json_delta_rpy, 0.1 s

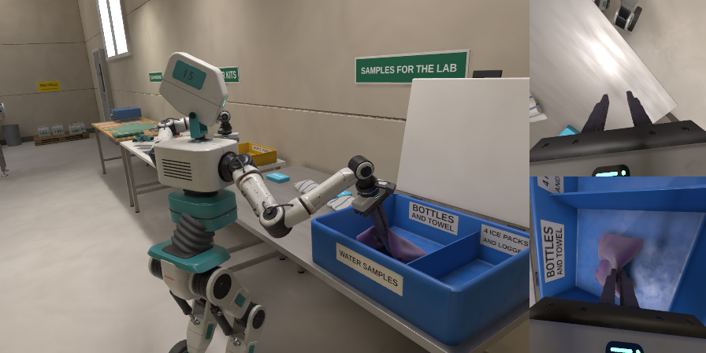R 174 -724 136, 38 -14 -91, -86 32 -41, 9. L 493 266 182, 0 0 -100, -57 82 0, 42. Base. Camera -962 -1156 687, 75 60 -28, 61 -79 -7

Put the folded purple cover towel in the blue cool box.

{"right": {"position": {"x": -5.4, "y": 2.1, "z": -7.2}, "rotation": {"roll": 0.3, "pitch": 0.7, "yaw": -0.1}, "grip": 0.04}}
